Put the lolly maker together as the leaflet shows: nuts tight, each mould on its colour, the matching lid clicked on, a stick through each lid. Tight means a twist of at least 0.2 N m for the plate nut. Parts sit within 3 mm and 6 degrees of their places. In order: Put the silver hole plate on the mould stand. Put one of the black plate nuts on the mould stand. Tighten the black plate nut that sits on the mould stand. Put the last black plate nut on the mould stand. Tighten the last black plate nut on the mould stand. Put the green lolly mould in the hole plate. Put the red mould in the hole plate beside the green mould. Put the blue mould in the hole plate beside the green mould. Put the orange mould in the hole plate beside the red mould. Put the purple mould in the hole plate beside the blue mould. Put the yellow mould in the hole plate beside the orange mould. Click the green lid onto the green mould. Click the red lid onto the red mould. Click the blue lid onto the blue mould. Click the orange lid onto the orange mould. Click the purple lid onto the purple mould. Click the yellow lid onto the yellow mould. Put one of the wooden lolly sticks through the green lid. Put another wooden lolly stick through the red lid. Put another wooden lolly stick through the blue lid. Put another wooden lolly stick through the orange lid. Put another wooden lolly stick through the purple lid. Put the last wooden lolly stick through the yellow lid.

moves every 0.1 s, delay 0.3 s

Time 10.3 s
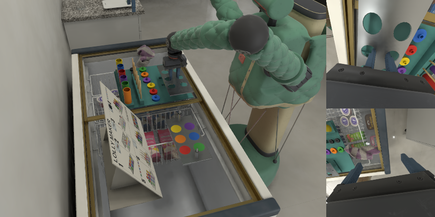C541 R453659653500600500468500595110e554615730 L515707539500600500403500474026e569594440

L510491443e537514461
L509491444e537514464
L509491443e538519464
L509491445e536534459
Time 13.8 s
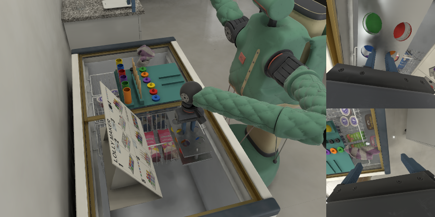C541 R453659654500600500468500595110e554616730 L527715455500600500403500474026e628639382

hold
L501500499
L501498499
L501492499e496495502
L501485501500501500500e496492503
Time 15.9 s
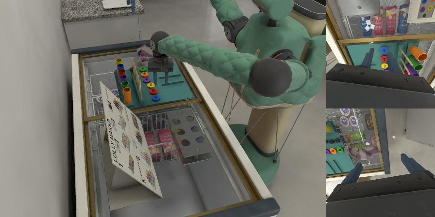C541 R453659654500600500468500595110e554615730 L495689512500600500400500506038e576611418

L473488549500504501500e460499544
L474487549500504501500e462500545
L474488547500505501500e465501546
L474489548501506501500e465504548
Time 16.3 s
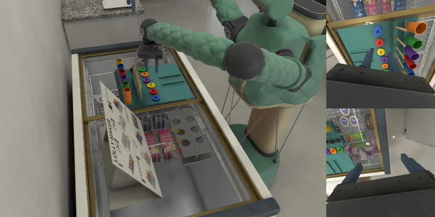C541 R453659654500600500468500595110e554615730 L483685533500600500401500513038e561608435

L474491548501505501500e466507548
L473496549500506500500e466510550
L474506547500506500500e466515550
L476516545500507501500e467520547
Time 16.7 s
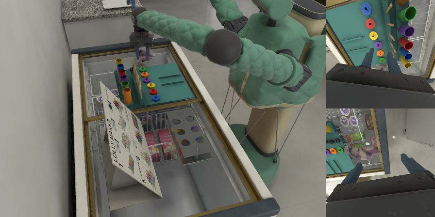C541 R453659654500600500468500595110e554615730 L472681554500600500402500520038e548608453

L479529539500507501500e469526541
L482538533501507501500e471531536
L485545526501506501500e474534530
L488547521500505501500e477533527
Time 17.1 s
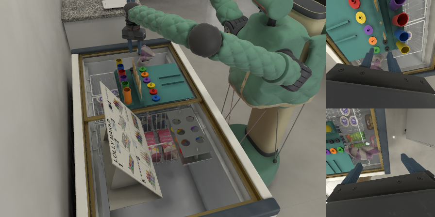C541 R453659654500600500468500595110e554615730 L463685571500600500404500528038e539612467

L493544516
L496535510
L498522504
L500513501
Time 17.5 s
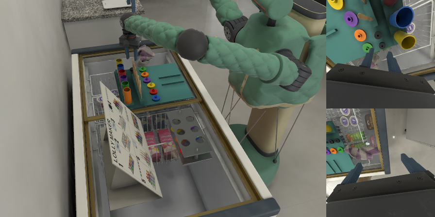C541 R453659654500600500468500595110e554615730 L456706582500600499407500536038e528625481

L501505500
hold
hold
hold
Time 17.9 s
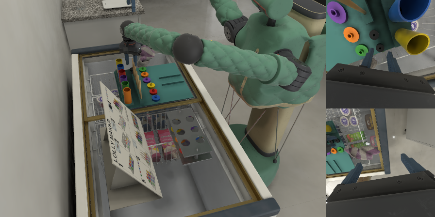C541 R453659654500600500468500595110e554615730 L455713584500600500407500536038e527628482

L502506498
L502514498
L502517498
L501514500
L501507500
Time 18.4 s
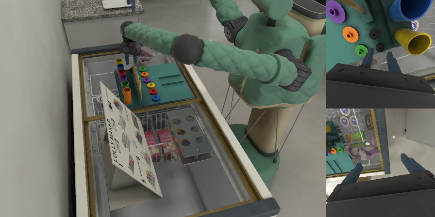C541 R453659654500600500468500595110e554615730 L455716584500600500407500536038e526630482

hold
hold
hold
hold
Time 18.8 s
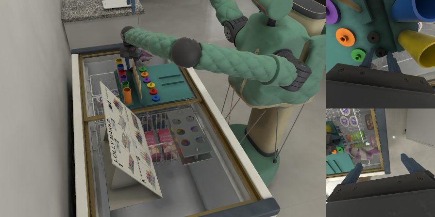C541 R453659654500600500468500595110e554615730 L455721584500600500407500536038e525633482

L501499499501500500462
hold
L502498499500500500500
L502498500
L501495500
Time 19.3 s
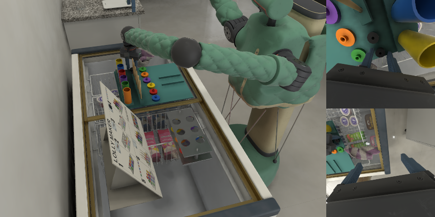C541 R453659654500600500468500595110e554615730 L455721583500600500407500536026e525633482

L501489499
L502477498500498500500e502492505
L504463495500495500500
L505452492500491500500
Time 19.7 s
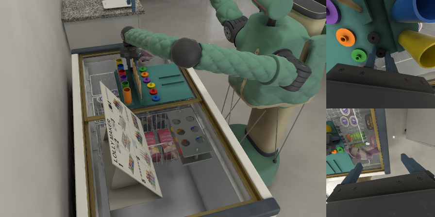C541 R453659654500600500468500595110e554615730 L455720584500600500407500536025e525632482

L507445488500487500500
L508447485500484500500e513475495
L510449482500481500500e515474493
L512457479500481500500e515477491
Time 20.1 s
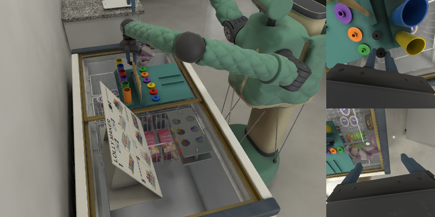C541 R453659654500600500468500595110e554615730 L457705581500600500404500527025e530622479

L514463474500481500500e517479486
L516471470500480499500e517482482
L519478464500480499500e519485477
L522486459500481500500e521487472
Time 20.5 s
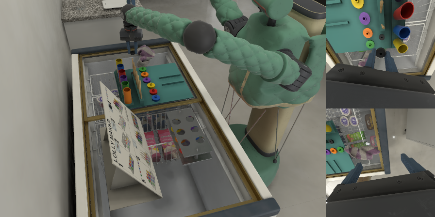C541 R453659654500600500468500595110e554615730 L460686574499600500400499501025e539609473

L524492454500481500500e523490468
L526498450500481500500e524492464
L527503449500482499500e525495464
L528506448500483499500e526497464
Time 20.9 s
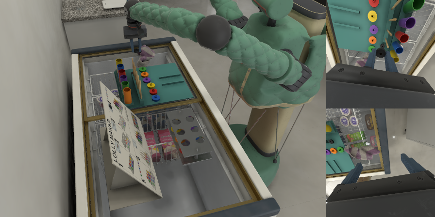C541 R453659654500600500468500595110e554615730 L468678558499600500404499473025e550601459

L527507449500484500500e527499465
L527507449500485500500e527500465
L527506448500486500500e529502466
L527506448500486499500e530503466
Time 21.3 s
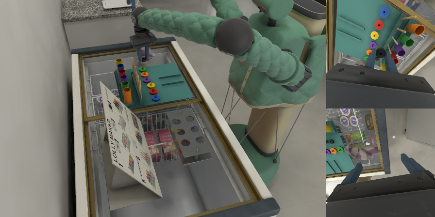C541 R453659654500600500468500595110e554615730 L479680537500600501414500449025e564598442

L527505448499486499500
L528505448499485500500
L528504447499485500500e535506468
L527504449500486500500e535506471
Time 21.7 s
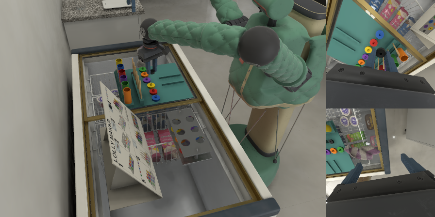C541 R453659654500600500468500595110e554615730 L489683516500600501427500432025e579598426

L527504448500486500500e536508472
L528504447500486500500e538514470
L528504447500485499500e536528463
L527504449500485499500e534531465
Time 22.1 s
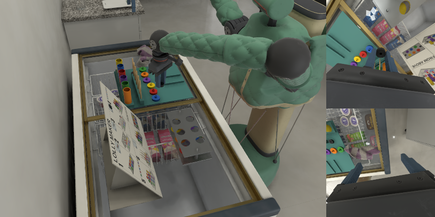C541 R453659654500600500468500595110e554615730 L500686494499600500442500418025e596600412

L527506448499485500500e535535466
L527505448499484500500e537537468
L528506448500482500500e537543469
L527506450500481499500e537542472
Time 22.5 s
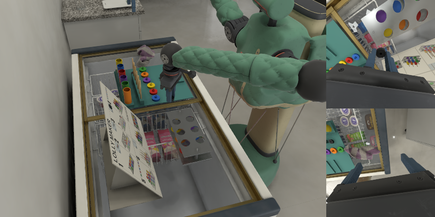C541 R453658654500600500468500595110e554615730 L510688475500600501459501409025e610609400

L525507452500481499500e535534479
L522507458499481500500
L519506463499480500500e526527487
L518508467500480500500e522530488
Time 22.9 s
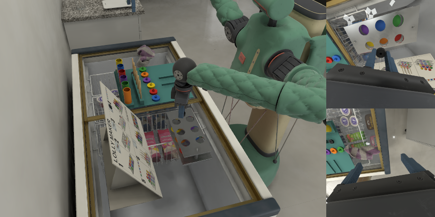C541 R453659654500600500468500595110e554616730 L520690453500600501483501401025e628625386

L516511470500481500500e520525491
L515515472500484500500
L513519476499489500500
L510519483499493500500
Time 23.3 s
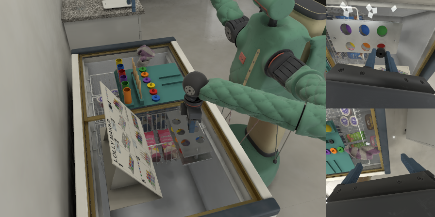C541 R453659654500600500468500595110e554615730 L528694438500600500511501401025e641637380

L506515491
L502507497e497507498
L501502500
hold
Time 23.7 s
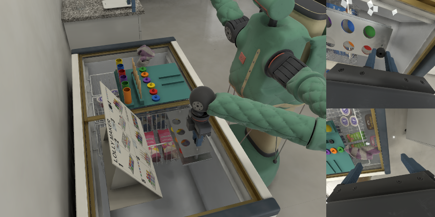C541 R453658653500600500468500595110e554615730 L533702427500600500529500404025e650646378

hold
hold
hold
hold
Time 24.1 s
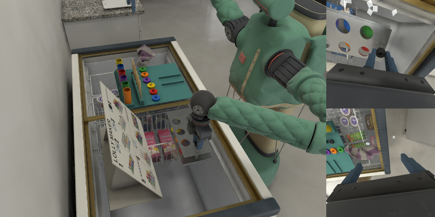C541 R453659653500600500468500595110e554615730 L534704427500600500529500404025e650648377

hold
L501504500
L502510500
L502512500
L501510500
L501508500
L501508500
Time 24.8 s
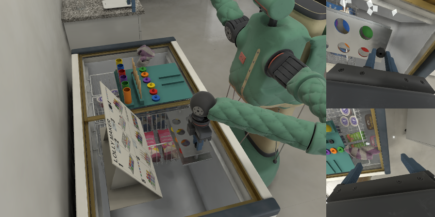C541 R453659654500600500468500595110e554615730 L534706427500600500529500404025e650649377

hold
hold
L501501500500513500500
L501501500500528500500e496499500
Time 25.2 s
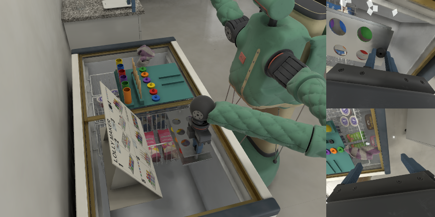C541 R453659654500600500468500595110e554615730 L534710427500600500529500404025e650650377

L502501500500542500500
L502501500500551500500e496500500
L502501500500556500500
L502501500500557500500
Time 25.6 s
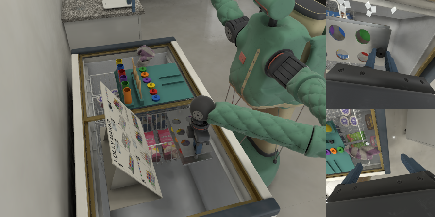C541 R453659654500600500468500595110e554615730 L534710427500600500504500400025e650651377

L502500500500558500500e495501500
L502500500500558500500
L502500500500557500500
L503500500500557500500e496501500
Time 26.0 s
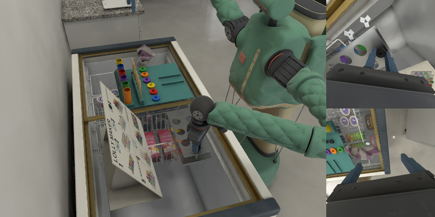C541 R453659654500600500468500595110e554615730 L534710427500600500432500427025e650652376

L503500499500558500500
L503500499500557500500
L503500499500557500500e496500500
L502500499500557500500
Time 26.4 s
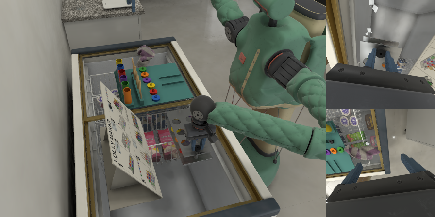C541 R453659654500600500468500595110e554615730 L534710428500600500400500499025e650653376

L502500499500557500500
L502500499500557500500e497503499
L502500498500557501500
L502500498500554501500e498500500
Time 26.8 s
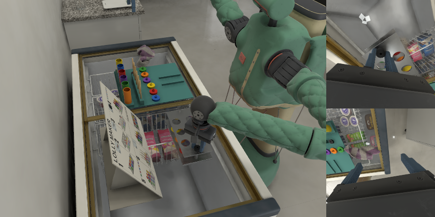C541 R453659654500600500468500595110e554615730 L535710427500600500430500572025e650654376

L502500499500545500500
L502500499500532500500
L502500499500518500500
hold
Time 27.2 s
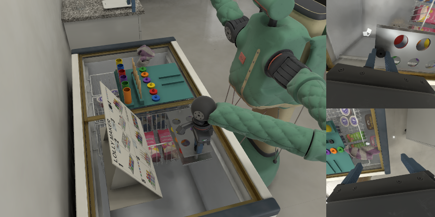C541 R453659654500600500468500595110e554615730 L535710427500600500502500600025e651655376

hold
hold
L502500499500500500511
hold
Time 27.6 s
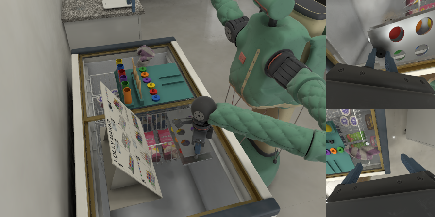C541 R453659654500600500468500595110e554615730 L535710427500600501525500597025e651656376

hold
L501499500
L501498500499492500500
L501498500499480500500
L501499501500466500500e495495501
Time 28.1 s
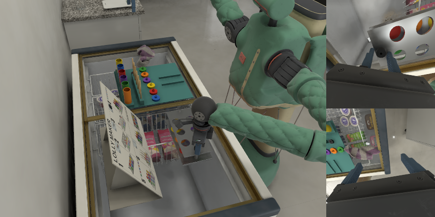C541 R453659653500600500468500595110e554615730 L535711427500600501525499597036e651656376

L500499501501455500500
L500498500500448500500
L501499500500446500500e494496501
L501499500500445500500
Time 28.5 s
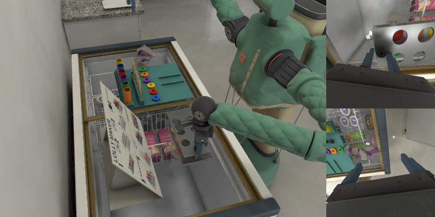C541 R453659653500600500468500595110e554615730 L535711427500600500499500600036e651655376

L501498500500446500500e495494501
L501499500500446500500
L501499500500446500500
L501499500500444500500e495495501
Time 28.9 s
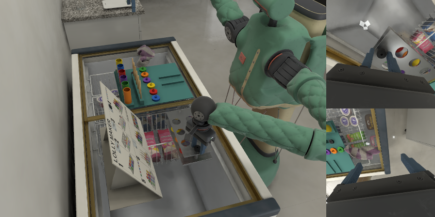C541 R453659653500600500468500595110e554615730 L535710427500600500423500564036e650654376

L501499500500445500500
L501498500500445501500
L501499500500445500500e497497500
L501499500500445500500
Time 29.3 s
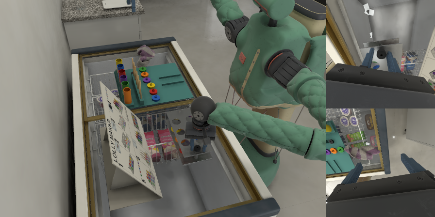C541 R453659653500600500468500595110e554615730 L535710427500600500400500491036e650653376

L500499500500446500500e495494501
L501499500500446500500
L501498500500446500500e496494501
L501499501500445500500
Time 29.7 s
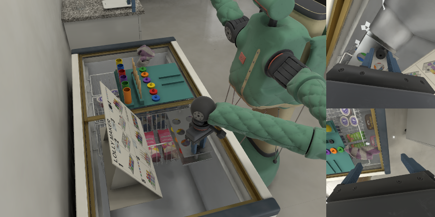C541 R453658653500600500468500595110e554615730 L535710427500600500430500429036e650652376

L500498500500445500500
L501499500500445500500e495496501
L501499500500445500500
L501499500499445500500e496493501
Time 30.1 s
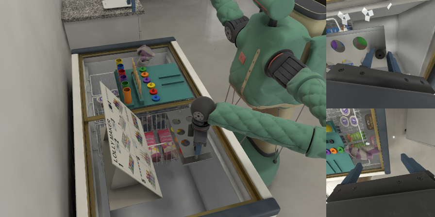C541 R453658654500600500468500595110e554615730 L535710427500600500509500400036e650651377

L501499500500445500500
L500498500500446500500e495494501
L501499500500445500500
L501498500500446500500e494493502
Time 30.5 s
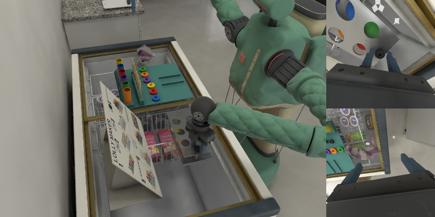C541 R453659653500600500468500595110e554615730 L534711427500600500571500430036e651650377

L501499500500446500500
L501498500500451500500
L501499500500462500500e494506499
L501499500500475500500
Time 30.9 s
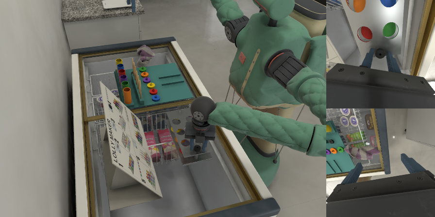C541 R453659653500600500468500595110e554615730 L534710427500600500600500510036e651648377

L501500500500488500500
L501499500500497500500
hold
hold
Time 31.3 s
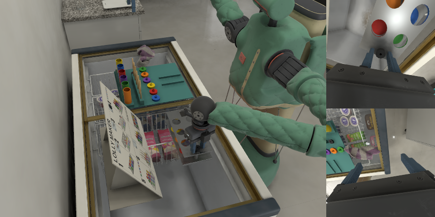C541 R453659653500600500468500595110e554615730 L534710427500600500583500555036e651650377

L501499500500500500464
hold
hold
hold
L501499500500507500500
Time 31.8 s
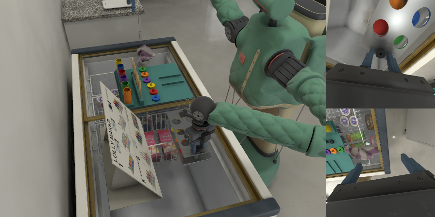C541 R453659654500600500468500595110e554615730 L534710427500600500583500556036e650650377

L501499500500520500500
L501499500500534500500
L501499500500546500500
L501499501500553500500e494500500
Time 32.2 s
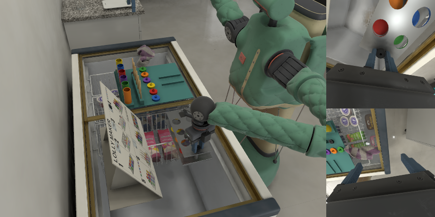C541 R453659654500600500468500595110e554615730 L534710427500600500587500550025e650651377

L501499501500554500500
L502499501500554500500e496499500
L502499501500555500500
L502499500500555500500
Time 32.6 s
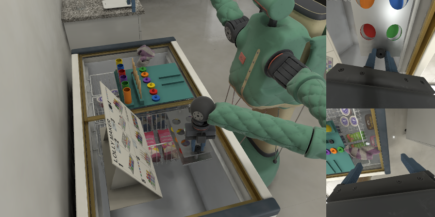C541 R453659653500600500468500595110e554615730 L534710427500600500599500486025e650652376

L502499500500554500500e495500500
L502499500500554500500
L502499500500555500500
L502499500500555500500e495501500
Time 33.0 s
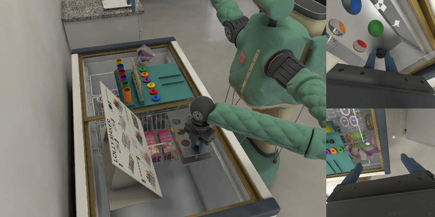C541 R453659654500600500468500595110e554615730 L534710427500600500560500420025e650653376

L503499500500554500500
L503499500500554500500
L503499499500555500500e496501500
L502499499500554500500
